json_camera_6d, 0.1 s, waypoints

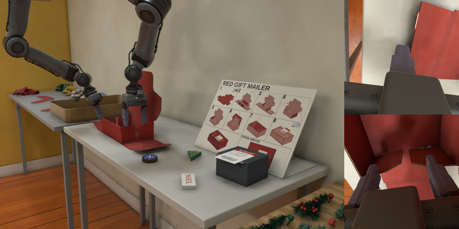R -158 32 1308, 0 98 20, 83 -11 54, 75. L -381 7 1641, 37 91 20, 54 -3 -84, 0. Base. Camera 392, 0 -98 -21
{"right": {"position": [-0.158, 0.032, 1.308], "rotation": [-0.553, -0.168, 0.816, 0.833, -0.108, 0.543], "gripper": 0.075}, "left": {"position": [-0.381, 0.007, 1.641], "rotation": [0.756, -0.419, 0.503, 0.540, -0.035, -0.841], "gripper": 0.000}, "base": [0.000, 0.000, 0.000]}

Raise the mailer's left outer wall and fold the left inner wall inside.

{"right": {"position": [-0.163, 0.042, 1.306], "rotation": [-0.551, -0.171, 0.817, 0.835, -0.117, 0.538], "gripper": 0.072}, "left": {"position": [-0.375, 0.032, 1.640], "rotation": [0.756, -0.418, 0.504, 0.541, -0.034, -0.840], "gripper": 0.000}, "base": [0.000, 0.000, 0.000]}
